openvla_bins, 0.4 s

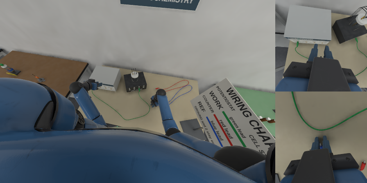R 152 137 916, -16 55 82, -45 -78 43, 15. L -324 -64 771, 20 -19 96, 95 26 -15, 24. Base. Camera 882, 0 -49 -87

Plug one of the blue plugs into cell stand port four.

128 128 129 128 129 130 0 128 128 128 128 128 128 66 128 128 128
